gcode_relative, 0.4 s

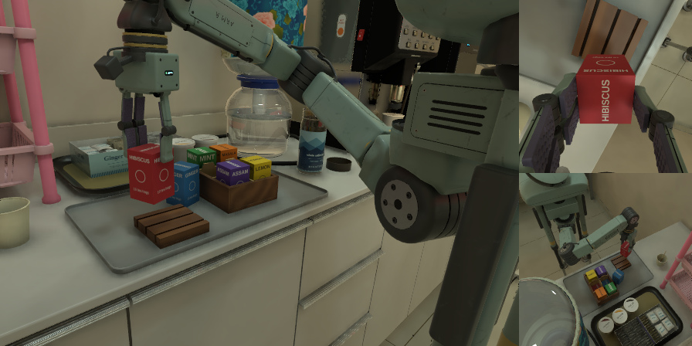R 543 290 170, 0 1 -100, -88 -48 -1, 51. Base. Camera 7 464 320, 76 -56 -33, -58 -81 5

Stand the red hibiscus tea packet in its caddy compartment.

G91 G1 X53.9 Y-99.2 Z16.4 A0.1 B0.0 C28.1 S50.1
